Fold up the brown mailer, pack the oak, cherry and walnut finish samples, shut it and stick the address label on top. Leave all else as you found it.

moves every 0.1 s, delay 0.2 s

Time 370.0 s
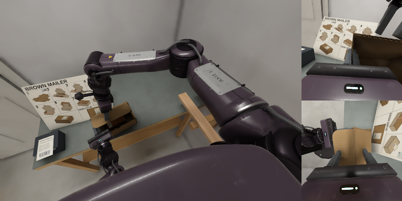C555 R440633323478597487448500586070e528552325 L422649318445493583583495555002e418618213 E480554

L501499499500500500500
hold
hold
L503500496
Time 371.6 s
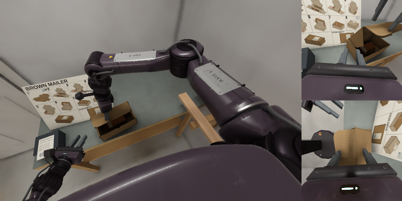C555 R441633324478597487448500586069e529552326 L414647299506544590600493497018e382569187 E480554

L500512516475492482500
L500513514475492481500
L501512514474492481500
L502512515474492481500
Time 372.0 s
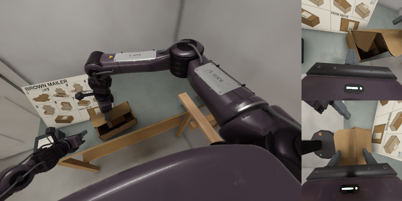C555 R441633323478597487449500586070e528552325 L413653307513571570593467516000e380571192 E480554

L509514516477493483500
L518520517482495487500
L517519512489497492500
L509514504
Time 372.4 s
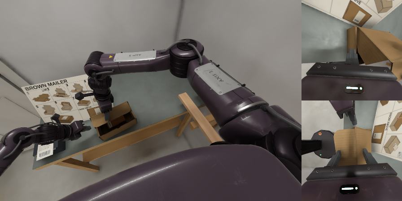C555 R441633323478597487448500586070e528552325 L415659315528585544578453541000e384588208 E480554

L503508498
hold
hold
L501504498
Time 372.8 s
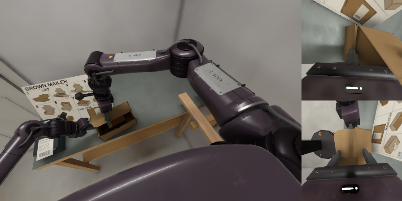C555 R441633323478597487448500586069e528552325 L418664317531586540575452545000e388594216 E480554

hold
hold
R503500501
hold
hold
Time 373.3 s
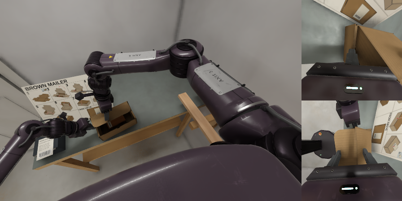C555 R440633323478597487448500586070e528552325 L417664317531586540575452545000e388594216 E480554

hold
R499505503
R497511506 L500505498499501501500
R497513505
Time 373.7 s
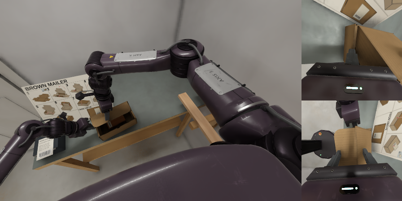C555 R441633324478597487448500586070e528552325 L418664317532586539575452545000e388594217 E480554

R498512504
R497510505504500503500
R497509506507501504500
R497510506508501505500
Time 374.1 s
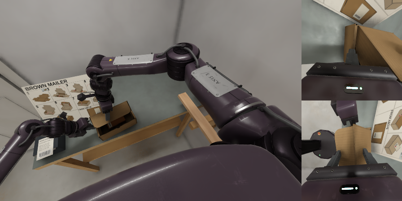C555 R439638326478597487448500586070e526554325 L417664318532586539575452545000e387594217 E480554

R498512504508500506500
R502518497510500506500
R506524490512500507500
R507524489512500508500
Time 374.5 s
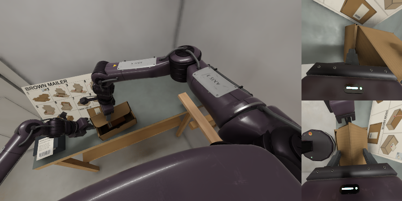C555 R438643328472596497449488585070e529557326 L417664318532586539575452545000e387595217 E480554

R505520492512500507500e513509502
R504518494511500506500
R505519493508500505500
R507517490502500502500
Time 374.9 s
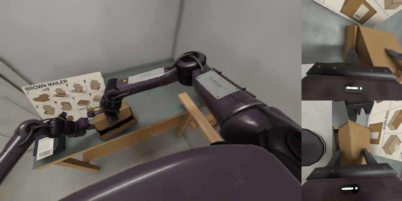C555 R440652324462591514451468581070e535562327 L417664318532586539575452545000e387595217 E480554

R508514487497500499500
R508512488492500496500
R506512491489500493500
R504511495488500492500
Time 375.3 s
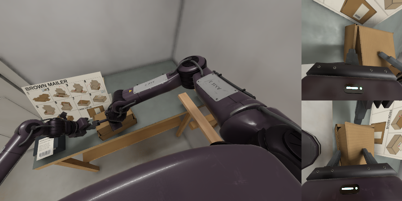C555 R442659321459589519453461579070e538566326 L417664318532586539575452545000e388595217 E480554

R503509496488500493500
R502508498493500496500
R501508499
R501506499
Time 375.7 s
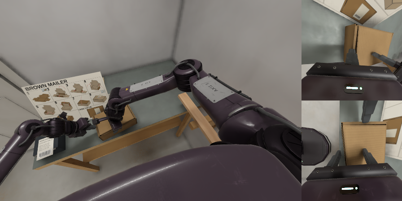C555 R444664319468595503450480584070e534568325 L417664318532586539575452545000e388595217 E480554

hold
hold
R506478500501500501500e508485506 L492486492501502503530
R511458504501500502460 L484470484502505506500
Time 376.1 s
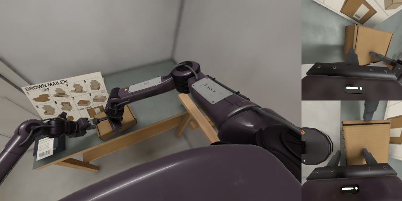C555 R444666319469595502450482585070e533570324 L417664318532586539575452545000e387595217 E480554

R516465520498499503460 L480473478507510513500
R523485535493499503460 L479489472511516520500
R526494545490499504500 L479496470512519522500
R525497547490499505460 L478496471512520522500
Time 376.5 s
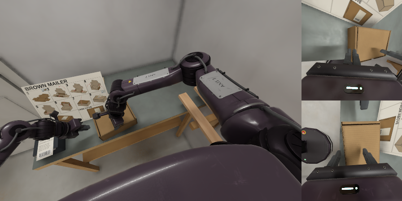C555 R449654322467594502450481584070e542562327 L412656311526587541583458536011e384587209 E480554

R525498547490500504461 L478496472512520523500
R525498546490500504500 L479496472512519523500
R525498545490499504500 L479496471512519522500
R524498541491499504500 L480495472512519522500
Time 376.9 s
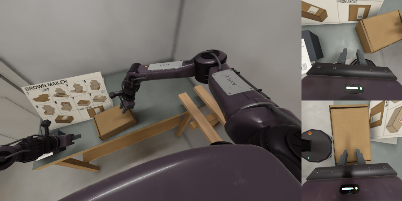C555 R459652342461591487450491586020e552562328 L401654299510585551599487503030e378566194 E480554

R514498525495500502500 L480494473513519522500
R505499507 L479493473513519522500e502473504
R501499499500500500500 L479493472513519523500e502486501
L480493472513519523500e500494503
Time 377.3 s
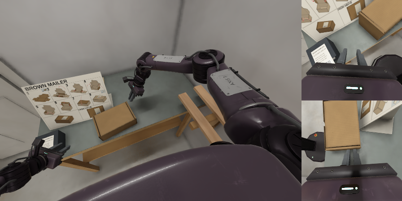C555 R468652359457587475449500586009e549562328 L391652286499576565594523474030e376540195 E480554

L481494472512519523500
L481495473513520522500
L482495473513520522500
L482495472513519522500
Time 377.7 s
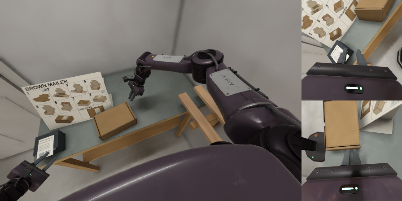C555 R468652360457587475449500586009e549562329 L382650273496562578568559456030e377535197 E480554

L483499476512517520500
L485506484510515517500
L486523503506509510500
L488536520
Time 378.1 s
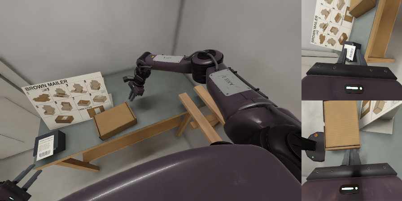C555 R468652360457587475449500586009e549562328 L374648262503547588531584455030e376541195 E480554

L494525517
L499507505
hold
hold
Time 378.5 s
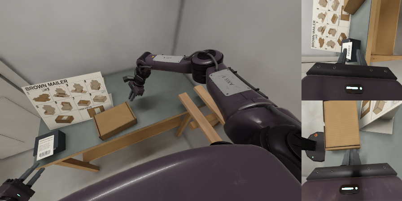C555 R468652360457587475449500586009e550562329 L369660266507542590520588457030e378557190 E480554

hold
hold
L501499501
R501499498 L501499501
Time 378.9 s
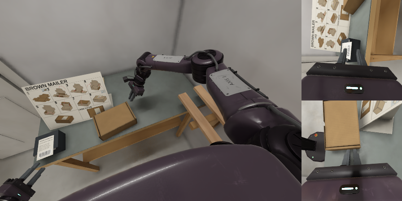C555 R468652360457587475449500586009e549562329 L368659266506542590520588457030e378557190 E480554

hold
L502499499500500501500
hold
hold
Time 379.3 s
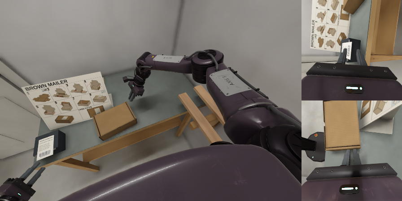C555 R468652360457587475449500586009e550562328 L368660266506543590520588457030e378557190 E480554

L494508515
L487515529
L488511527
L493504518500500500470
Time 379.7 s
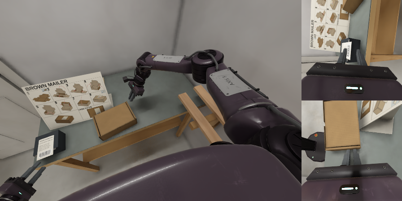C555 R468652360457587475449500586009e549562329 L367661269506542590519588457030e378559189 E480554

L497498508
L500494502
L501492501
L500493501
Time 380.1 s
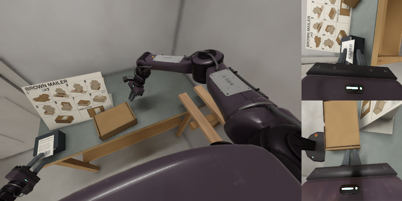C555 R468652359457587475449500586009e550562328 L363664278506542590519588457030e379565189 E480554

L500495501
hold
hold
L500491503
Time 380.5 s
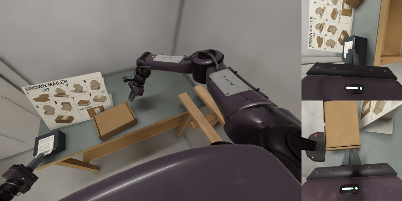C555 R468652360457587475449500586009e549562329 L363661279506542591519589458000e378563190 E480554

L498482507
L496476512
L496475512
L503466499
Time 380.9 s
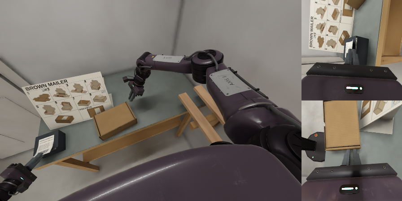C555 R468652360457587475449500586009e549562329 L362658280506542590519588457000e378559191 E480554

L513461489
L530473500501499500500
L544489518
L549495528501499501500
